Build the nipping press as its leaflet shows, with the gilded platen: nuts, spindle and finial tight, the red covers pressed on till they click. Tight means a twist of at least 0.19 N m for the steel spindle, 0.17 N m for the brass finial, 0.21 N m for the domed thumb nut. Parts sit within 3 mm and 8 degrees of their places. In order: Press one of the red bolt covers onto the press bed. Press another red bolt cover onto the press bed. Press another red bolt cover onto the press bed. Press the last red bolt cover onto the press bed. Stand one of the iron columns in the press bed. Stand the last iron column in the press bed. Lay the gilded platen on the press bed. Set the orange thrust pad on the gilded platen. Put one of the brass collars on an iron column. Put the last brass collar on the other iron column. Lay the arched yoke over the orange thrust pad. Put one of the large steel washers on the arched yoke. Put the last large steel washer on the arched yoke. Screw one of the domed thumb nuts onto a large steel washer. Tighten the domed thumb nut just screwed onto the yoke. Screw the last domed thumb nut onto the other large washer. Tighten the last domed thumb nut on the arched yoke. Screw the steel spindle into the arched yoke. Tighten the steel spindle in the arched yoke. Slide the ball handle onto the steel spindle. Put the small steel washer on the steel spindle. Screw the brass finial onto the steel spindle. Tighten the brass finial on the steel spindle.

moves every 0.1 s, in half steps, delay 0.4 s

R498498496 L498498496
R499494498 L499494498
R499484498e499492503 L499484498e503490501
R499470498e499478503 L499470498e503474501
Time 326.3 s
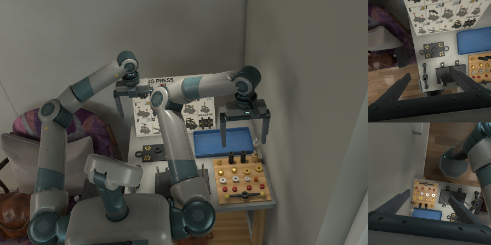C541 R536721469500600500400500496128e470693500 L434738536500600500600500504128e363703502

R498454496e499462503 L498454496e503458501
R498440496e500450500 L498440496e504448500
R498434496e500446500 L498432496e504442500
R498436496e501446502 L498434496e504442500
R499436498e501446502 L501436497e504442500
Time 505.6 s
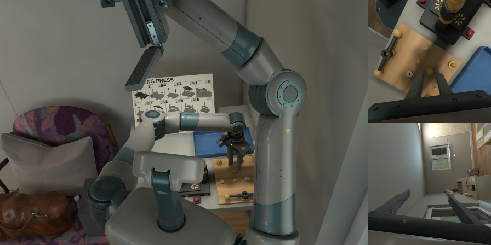C541 R473553352484491402522597488128e542617403 L536804515500600500432500573036e452725505

L500520498
L502516498
hold
hold
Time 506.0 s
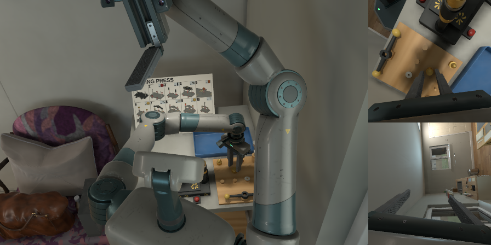C541 R473553352484491402522597488128e542617403 L535806515500600500432500573036e452726504

hold
hold
L500498498500500500464
hold
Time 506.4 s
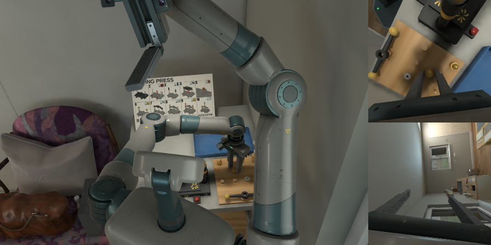C541 R473553352484491402522597488128e542617403 L535809515500600500432500574036e453727504

hold
hold
L499494496
L493480497500498500500
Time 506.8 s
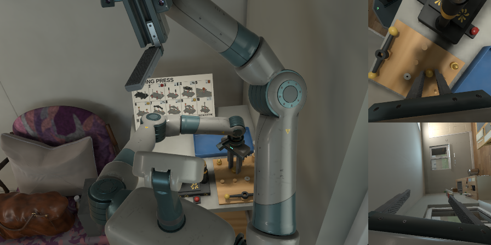C541 R473553352484491402522597488128e542617403 L535809515500600500432500573027e453727504

L484462500500492500500
L458442505500472500500e454466514
L432426509500450500500
L409418514500430500500
L394418512500420500500
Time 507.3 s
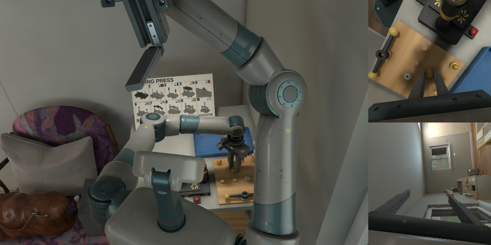C541 R473553352484491402522597488128e542617403 L534807515500600500431500573027e451726504

L385420509498416500500
L380422506498414500500
L377424501498414500500
L376426495498412500500
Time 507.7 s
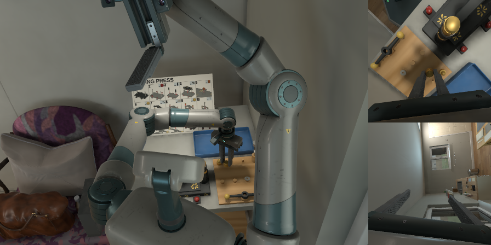C541 R473553352484491402522597488128e542617403 L524797517500600500415500552027e442721507

L374432487498412502500
L372434480498412502500
L373438471498412502500e377468474
L373442465498412502500e378470468
